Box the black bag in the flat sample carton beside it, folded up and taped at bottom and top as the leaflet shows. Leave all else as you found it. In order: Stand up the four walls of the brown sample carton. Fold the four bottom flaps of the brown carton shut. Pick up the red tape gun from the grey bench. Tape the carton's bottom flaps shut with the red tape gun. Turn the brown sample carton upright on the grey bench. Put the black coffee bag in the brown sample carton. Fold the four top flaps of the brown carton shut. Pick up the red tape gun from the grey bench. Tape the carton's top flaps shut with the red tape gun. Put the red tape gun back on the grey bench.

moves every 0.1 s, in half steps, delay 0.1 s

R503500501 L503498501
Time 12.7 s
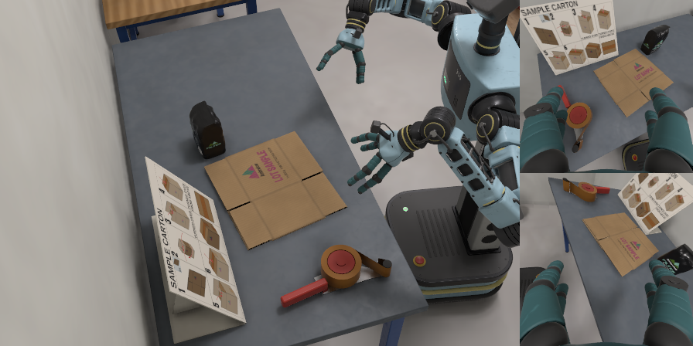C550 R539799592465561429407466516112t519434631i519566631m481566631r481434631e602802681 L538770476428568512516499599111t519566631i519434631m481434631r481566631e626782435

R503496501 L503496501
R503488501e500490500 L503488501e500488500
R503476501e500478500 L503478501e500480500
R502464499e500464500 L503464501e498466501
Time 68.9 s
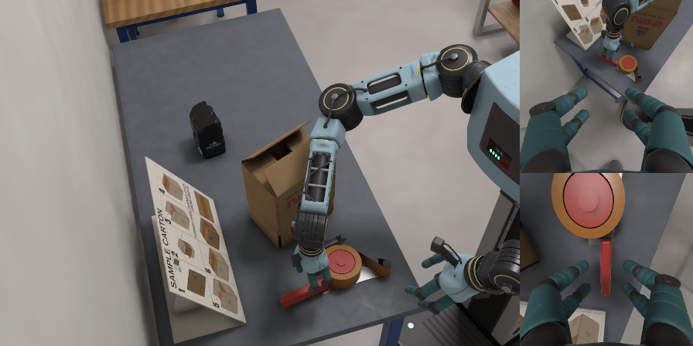C550 R507825431500600500542500409045t518469631i519530631m481530631r481469631e530746501 L559752384454582534560500580049t519533631i519467631m481467631r481533631e648734332

R510592499t500505499i500491498m500491498r500508499
R506586500t500504500i500495500m500495500r500504500
R504564501t500504500i500493499m500493499r500506499
R503544501t500512497i500483495m500482494r500518495
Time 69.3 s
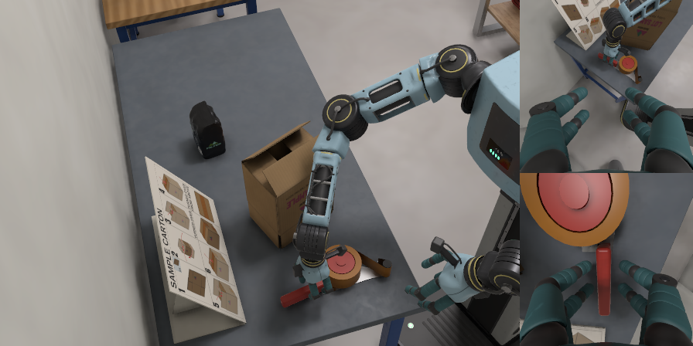C550 R508838431501600500541500409035t518474630i519525630m481524631r481474631e532751497 L559752384454582534560500580049t519533631i519467631m481467631r481533631e648734332

Rt500502500i500496499m500496499r500505499
Rt500498501i500505501m500506501r500496501
R501506502t500494502i500510503m500510503r500492503
R501502502t500503501i500500502m500500502r500496502
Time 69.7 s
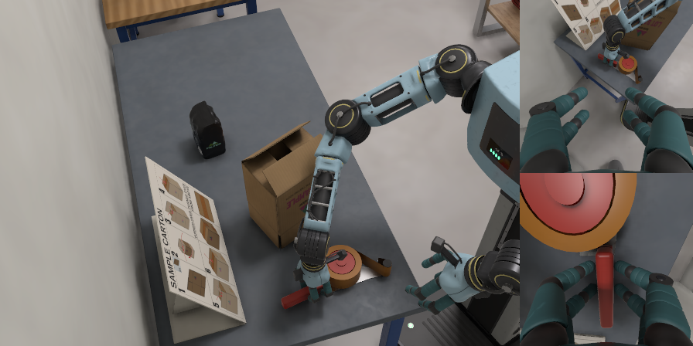C550 R508843431500600500541500409030t518476631i519522630m481523630r481477630e534754495 L559752384454582534560500580049t519533631i519467631m481467631r481533631e648734332

Rt500504501i500497501m500497501
Rt500505500i500495500m500495500
Rt500505500i500495500m500494500
Rt500506500i500495500m500494500
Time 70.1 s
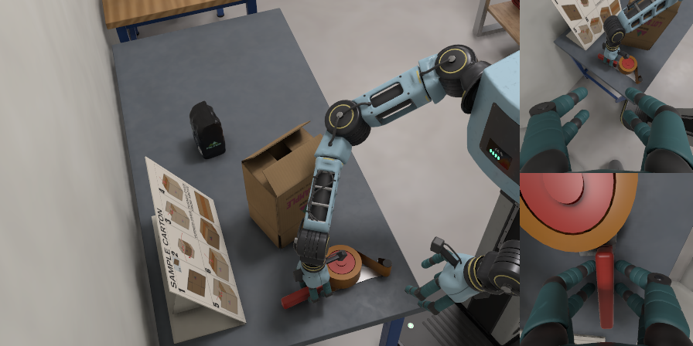C550 R508843431500600500541500409023t518480631i519519631m481519631r481475631e534754495 L559752384454582534560500580049t519533631i519467631m481467631r481533631e648734332

Rt500501500i500495500m500495500
Rt500502499i500499499m500498499r500502499
Rt500512495i500485494m500483493r500517495
Rt500523490i500471485m500470484r500532486
Rt500529485i500463477m500463476r500537479
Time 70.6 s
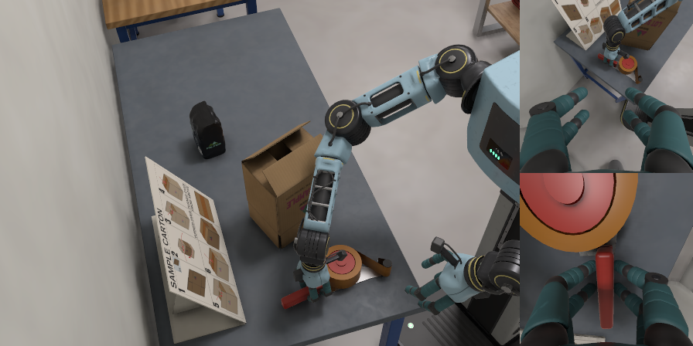C550 R508843431500600500541500409018t518482631i519516631m481516631r481480630e534754495 L559752384454582534560500580049t519533631i519467631m481467631r481533631e648734332

R503498501500502500500r500534480
Rt500527486i500464477r500533481
hold
hold
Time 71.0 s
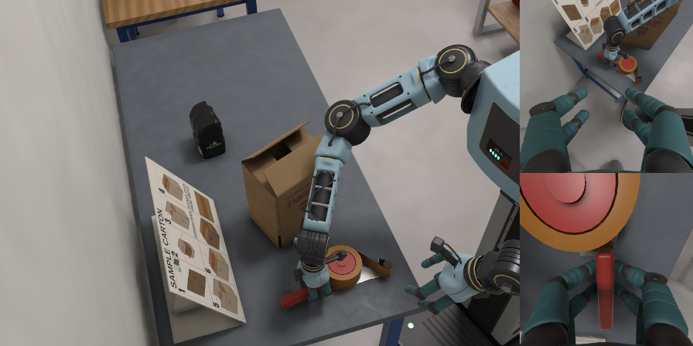C550 R508843431500600500540500409015t518483631i519514630m481514631r481483630e534754495 L559752384454582534560500580049t519533631i519467631m481467631r481533631e648734332

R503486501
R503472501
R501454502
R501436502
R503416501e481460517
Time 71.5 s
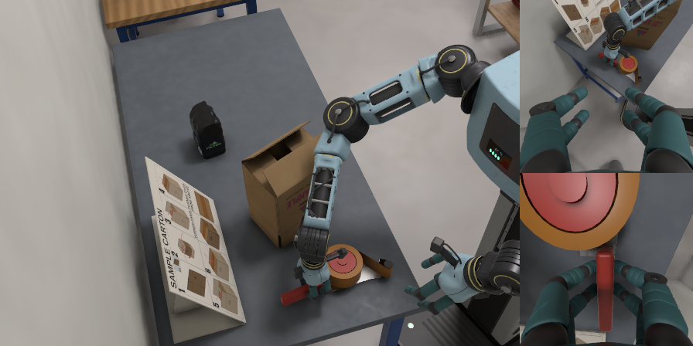C550 R508839431500600500540500408015t519483631i519515630m481514630r481483630e533753497 L559752384454582534560500580049t519533631i519467631m481467631r481533631e648734332

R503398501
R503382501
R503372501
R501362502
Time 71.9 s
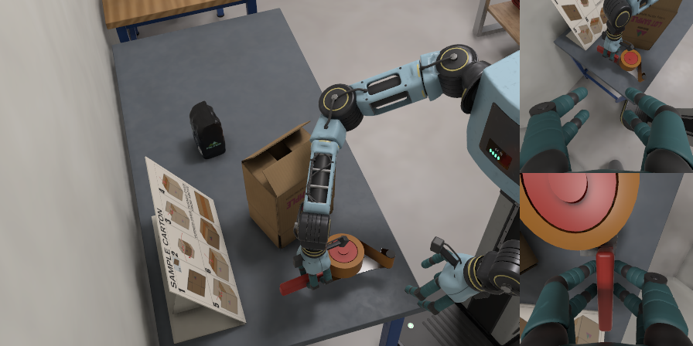C550 R508821431499600499540500408015t519483631i519515630m481514630r481483630e529745502 L559752384454582534560500580049t519533631i519467631m481467631r481533631e648734332

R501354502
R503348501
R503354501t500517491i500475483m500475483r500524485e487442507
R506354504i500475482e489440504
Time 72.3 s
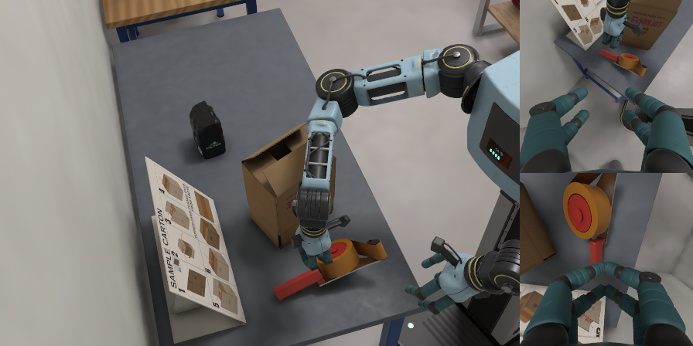C550 R508802431499600499540500408000t519494627i519503626m481503626r481493626e528739505 L559752384454582534560500580049t519533631i519467631m481467631r481533631e648734332

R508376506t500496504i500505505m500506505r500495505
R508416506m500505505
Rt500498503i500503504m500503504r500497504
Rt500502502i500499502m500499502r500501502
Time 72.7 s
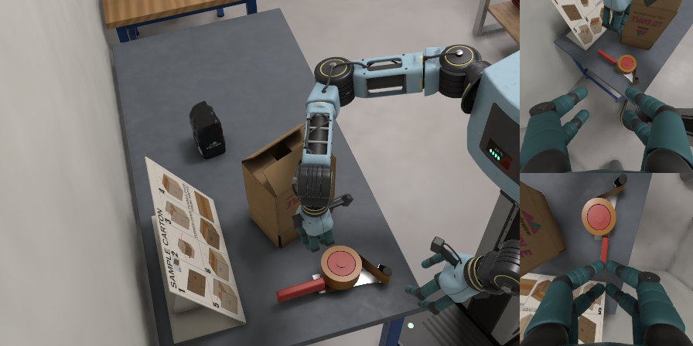C550 R508784431500600500540500408001t519490630i519507630m481506630r481489630e526731506 L559752384454582534560500580049t519533631i519467631m481467631r481533631e648734332

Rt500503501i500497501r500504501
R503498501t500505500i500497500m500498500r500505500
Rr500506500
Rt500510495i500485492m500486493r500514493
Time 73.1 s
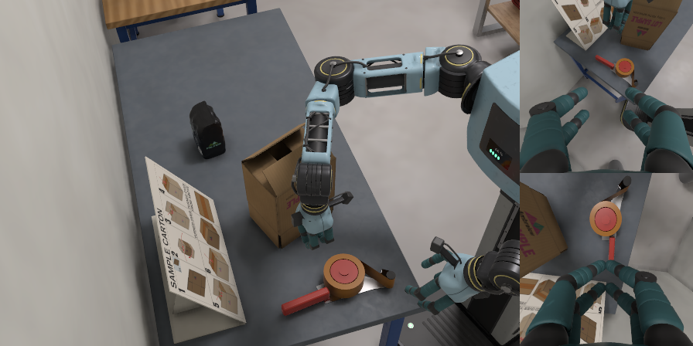C550 R509783432500600500540500408000t518493632i519506632m481506631r481491632e526730506 L559752384454582534560500580049t519533631i519467631m481467631r481533631e648734332

R502510499t500506496i500489494m500490495r500509495
R498548494t500497499i500500498m500500498r500499498
R496588489500502500500t500482500i500517500m500517500r500484500
R497616486t500480500i500525500m500526500r500477500
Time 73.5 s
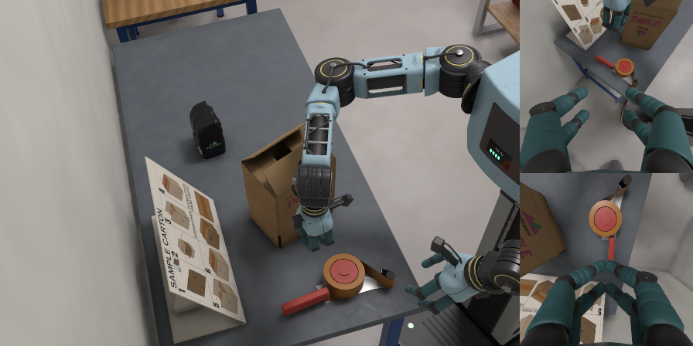C550 R508787431500600500540500408000t518492631i519506631m481506630r481491631e526731506 L559752384454582534560500580049t519533631i519467631m481467631r481533631e648734332

R497630484500504500500t500480500
R497634484t500490500
R497636484499504503500t500495500
R498636484m500502500e517554458
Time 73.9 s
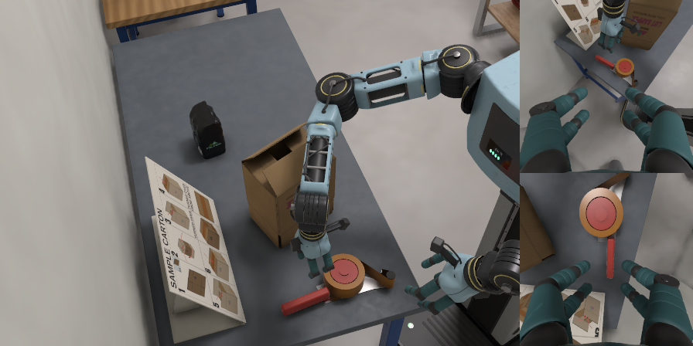C550 R507806428501600501538500408043t519470631i519529631m481529631r481470631e527738502 L559752384454582534560500580049t519533631i519467631m481467631r481533631e648734332

R497624484e517546458
R499586490
R501548496
hold
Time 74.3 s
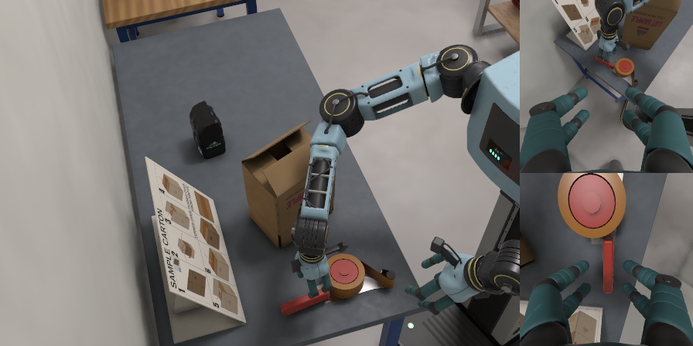C550 R507824426500600501538501407045t519469631i519530631m481530631r481469631e530746495 L559752384454582534560500580049t519533631i519467631m481467631r481533631e648734332

hold
hold
hold
R506538498500502500500
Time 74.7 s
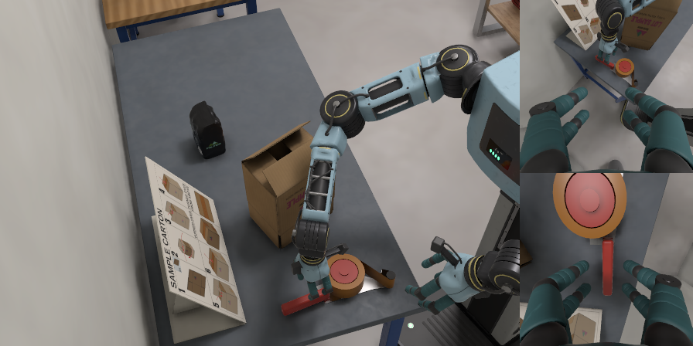C550 R507825426500600500538500407045t519469631i519530631m481530631r481469631e530747495 L559752384454582534560500580049t519533631i519467631m481467631r481533631e648735332

R511572496
R512592498t500506500i500491499m500491499r500509499
R508584499t500504500i500496500m500496500r500505500
R505564502t500504500i500496500m500496500r500504500
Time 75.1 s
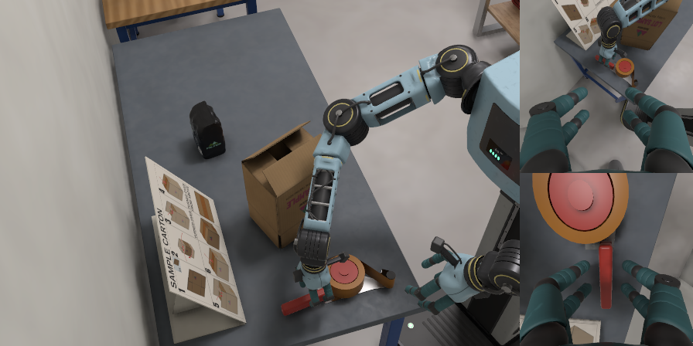C550 R508835425500600501537501407039t519472631i519527631m481527631r481473631e532750492 L559752384454582534560500580049t519533631i519467631m481467631r481533631e648735332

R503544503t500508499i500489498m500489498r500511498
R503524503t500501500i500500501m500500501r500501500
R503512501i500501501m500501501
Ri500504501m500504501
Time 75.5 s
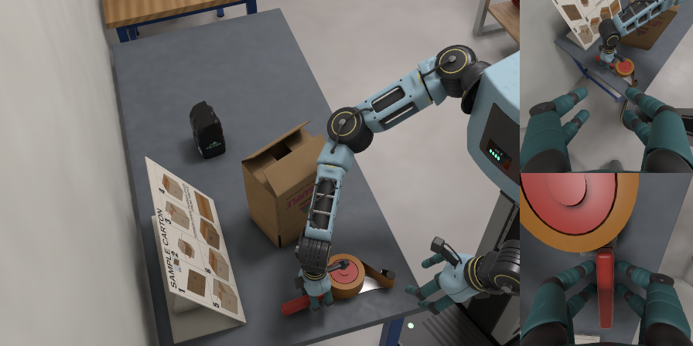C550 R508843425500600500537500407031t519476631i519523631m481523631r481478630e535755489 L559752384454582534560500580049t519533631i519467631m481467631r481533631e648735332

Rt500504500i500495500m500496500r500503500
Ri500495500r500504500
R501498502i500495500m500495500
Rt500504500i500495500m500495500r500504500
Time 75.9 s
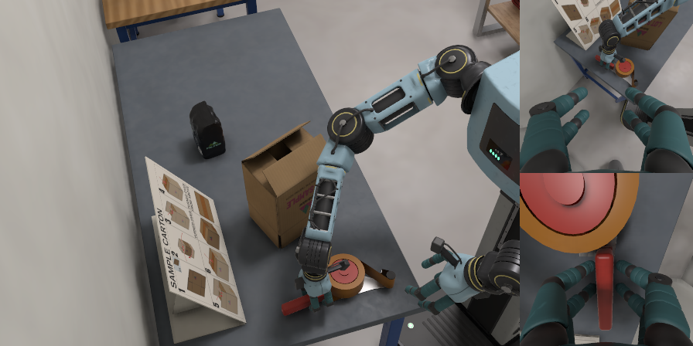C550 R508843425500600500537500407025t519479631i519520631m481520631r481479631e535755489 L559752384454582534560500580049t519533631i519467631m481467631r481533631e648735332

Rt500504500i500495500m500495500
Rt500504500i500495500m500495500r500499500
Rt500501500i500499500m500499500r500501500
Rt500510496i500484493m500485493r500516494
Rt500520491i500470484m500471485r500530486
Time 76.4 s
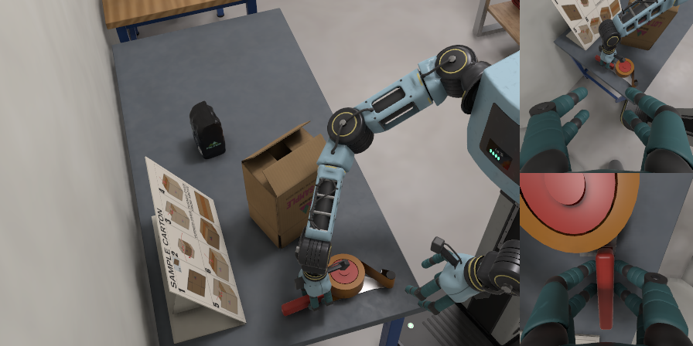C550 R508843425500600500537500407019t519481631i519516632m481517631r481481631e535755489 L559752384454582534560500580049t519533631i519467631m481467631r481533631e648735332

Rt500526486i500462475m500463476r500537478
Ri500463476
hold
Rt500524488
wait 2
R501486502
R501472502
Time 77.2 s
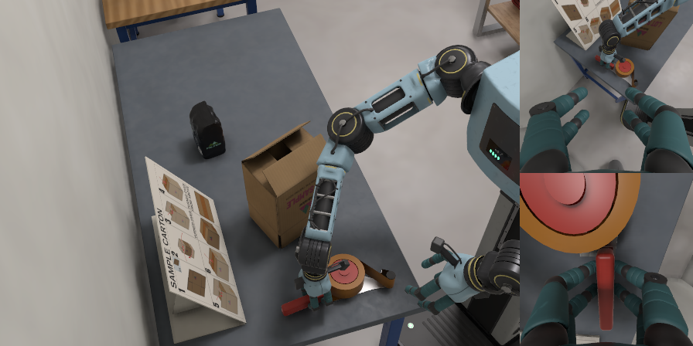C550 R508843425500600500537500407015t519483630i519515631m481515630r481483630e535755489 L559752384454582534560500580049t519533631i519467631m481467631r481533631e648735332

R501452502
R503436501
R503418503
R503398503e478454521
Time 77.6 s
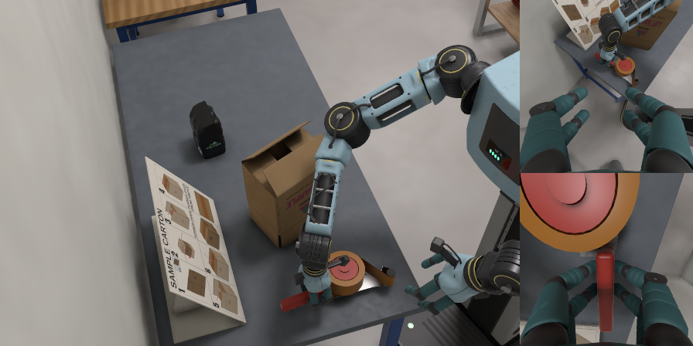C550 R508835425499600500537500407015t519483630i519515631m481515630r481483630e532751493 L559752384454582534560500580049t519533631i519467631m481467631r481533631e648735332

R503382501e478448521
R503372501e478446516
R503362501e481444517
R503354501e482442515
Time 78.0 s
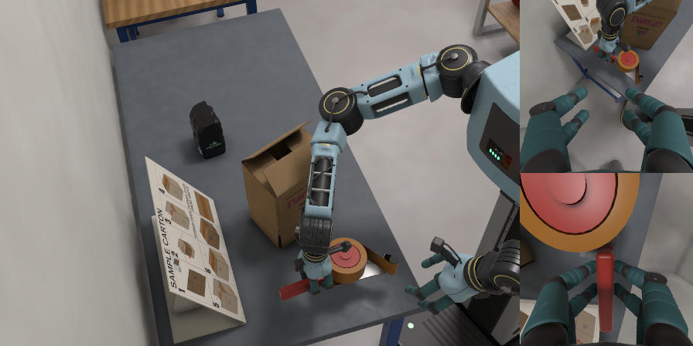C550 R508819425499600499537500407015t519483630i519515631m481515630r481483630e530745496 L559752384454582534560500580049t519533631i519467631m481467631r481533631e648734332

R503348503e484438514
R503346503
R506348506
R513350508
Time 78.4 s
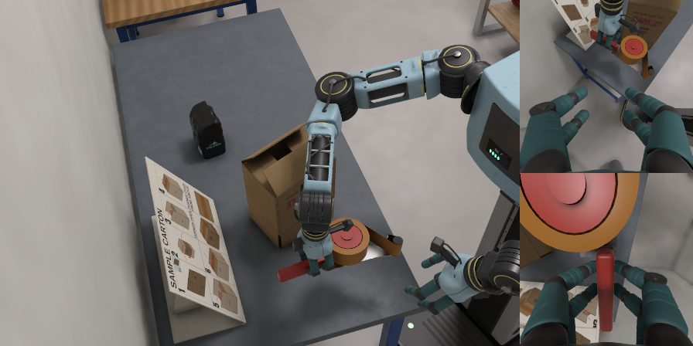C550 R508797425499600499537500407015t519483630i519515631m481515630r481483630e527736500 L559752384454582534560500580049t519533631i519467631m481467631r481533631e648734332

R524358515
R537366521
R549376529
R558384537e499456526
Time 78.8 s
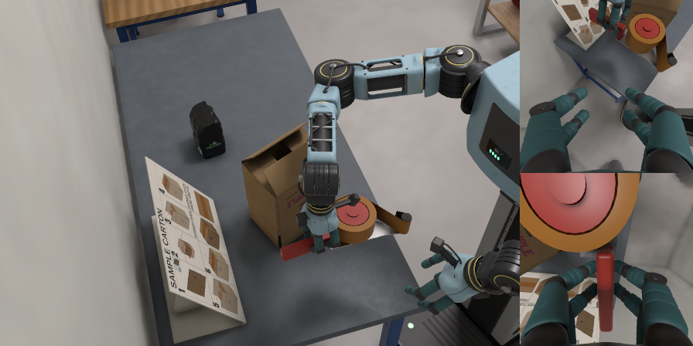C550 R512775427499600499537500407015t519483630i519515631m481515630r481483630e526729502 L559752384454582534560500580049t519533631i519467631m481467631r481533631e648734332

R565388540e501456527
R565396540e502458523
R549422531
hold
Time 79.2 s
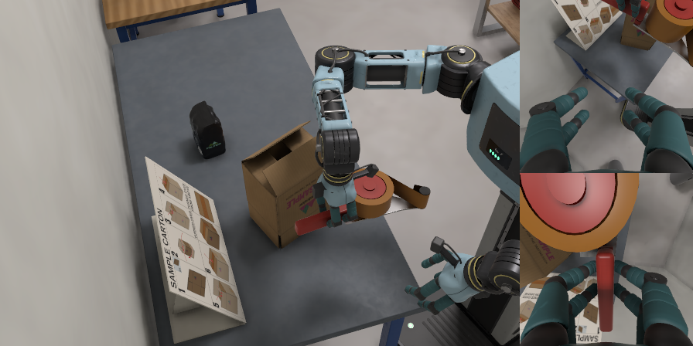C550 R521759433498600499537500407015t519483630i519515631m481515630r481483630e526722507 L559752384454582534560500580049t519533631i519467631m481467631r481533631e648735332

hold
hold
hold
hold
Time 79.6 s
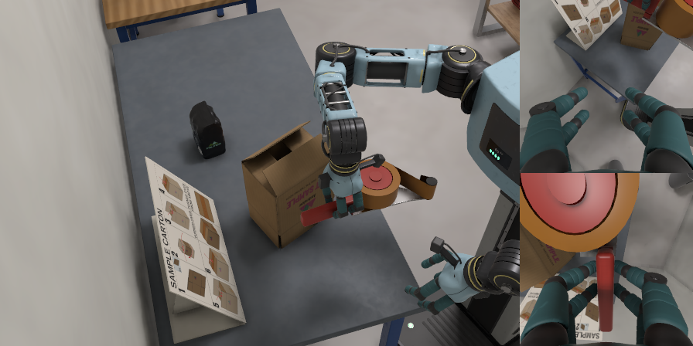C550 R523755434499600500537500407015t518483630i519515631m481515630r481483630e526720509 L559752384454582534560500580049t519533631i519467631m481467631r481533631e648735332

hold
B498496501
B496489503
B493480506
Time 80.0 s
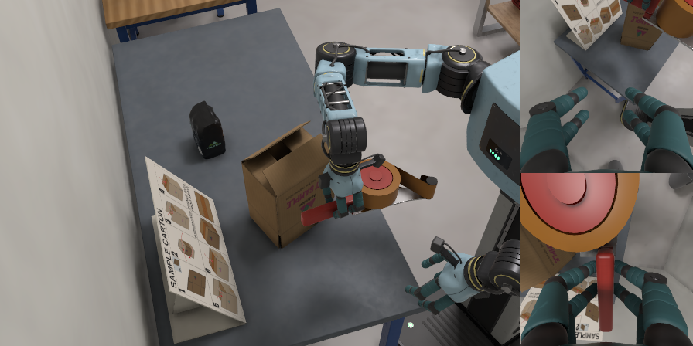C550 R523755435499600500537500407015t518483630i519515631m481515630r481483630e526720509 L559752384454582534560500580049t519533631i519467631m481467631r481533631e648735333

B490471509
R500498511 B487464511
B485457513
R502498506501500497500 B483450515
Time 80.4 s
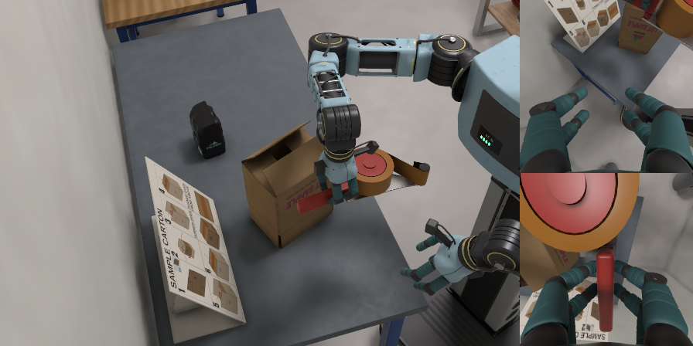C550 R521755445499600500539500408015t518483630i519515631m481515630r481483630e522720518 L558752396453582533558500581049t519533631i519467631m481467631r481533631e648735345

B481444517
B479440518
B478437519
R501496504501500497500 B477434520
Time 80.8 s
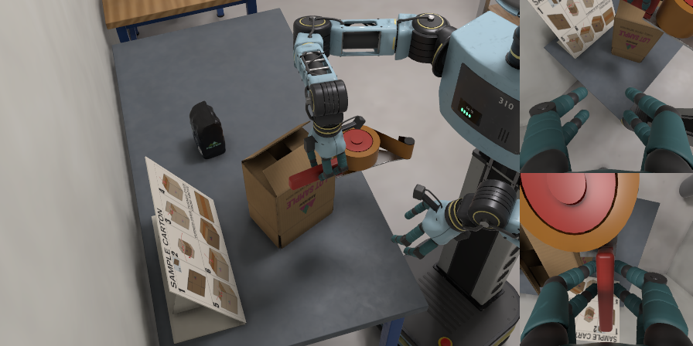C550 R515755466499600500545500411015t518483630i519515631m481515630r481483630e512720541 L555752419451582530553500585049t519533631i519467631m481467631r481533631e648735376

B477432521
B476431521
B476432521
B477433520
